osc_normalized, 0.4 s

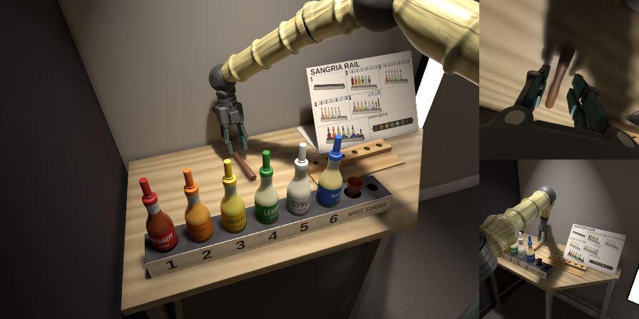R 904 -119 63, -25 4 -97, -15 -99 0, 43. Camera 208 276 623, 68 -40 -61, -55 -84 -6

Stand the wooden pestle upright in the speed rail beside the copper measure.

[-0.004, -0.001, -0.209, 0.000, 0.000, 0.000, 0.24]
